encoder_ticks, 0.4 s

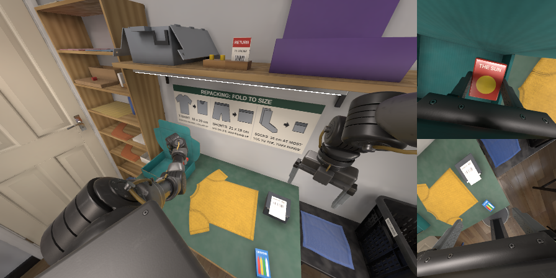R joints 134 -15 -138 85 -30 46 -163, 527 31 420, 0 0 -100, 0 -100 0, 110. L joints 34 26 41 59 39 -90 -68, 476 708 118, 19 7 -98, 32 -95 0, 59. Torso joints 882. Base. Head 46 34. Camera 112 64 796, 58 59 -56, 72 -70 0
3568,1881,473,3017,1702,2572,188,110,2432,2343,2518,2722,2492,1020,1273,59,882,0,0,2048,2568,2439

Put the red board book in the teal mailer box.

3569,1882,474,3018,1702,2573,188,110,2485,2351,2549,2580,2477,1122,1261,57,881,0,0,2048,2568,2439
